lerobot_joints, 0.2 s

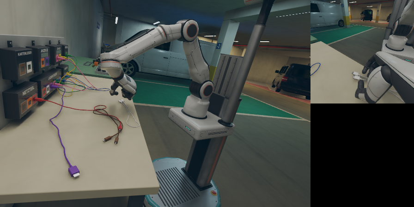R joints 2 30 95 -66 113 157, 511 -182 908, 6 -53 -84, -100 -8 -2, 14, tips 24 41 154, 24 92 157, 9 62 105, -14 57 94, -31 56 85. Torso joints 448. Base. Camera 821 722 1210, -50 -81 -31, -86 47 18
{"j1.pos": 1.8, "j2.pos": 29.9, "j3.pos": 95.3, "j4.pos": -66.4, "j5.pos": 113.1, "j6.pos": 156.9, "grip.pos": 11, "thumb_x.pos": 24.2, "thumb_y.pos": 41.1, "thumb_z.pos": 154.2, "index_x.pos": 24.3, "index_y.pos": 92.0, "index_z.pos": 156.9, "middle_x.pos": 8.7, "middle_y.pos": 61.6, "middle_z.pos": 105.3, "ring_x.pos": -13.8, "ring_y.pos": 57.3, "ring_z.pos": 94.1, "little_x.pos": -30.5, "little_y.pos": 55.8, "little_z.pos": 84.8, "t1.pos": 448.1, "forward.pos": 0.0, "left.pos": 0.0, "turn_left.pos": 0.0}

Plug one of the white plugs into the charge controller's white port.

{"j1.pos": 1.8, "j2.pos": 29.8, "j3.pos": 96.3, "j4.pos": -66.3, "j5.pos": 112.8, "j6.pos": 157.4, "grip.pos": 11, "thumb_x.pos": 24.2, "thumb_y.pos": 41.2, "thumb_z.pos": 154.2, "index_x.pos": 24.0, "index_y.pos": 91.9, "index_z.pos": 157.0, "middle_x.pos": 8.6, "middle_y.pos": 61.7, "middle_z.pos": 105.5, "ring_x.pos": -13.8, "ring_y.pos": 57.3, "ring_z.pos": 94.1, "little_x.pos": -29.8, "little_y.pos": 56.0, "little_z.pos": 84.4, "t1.pos": 448.1, "forward.pos": 0.3, "left.pos": -0.1, "turn_left.pos": 0.0}
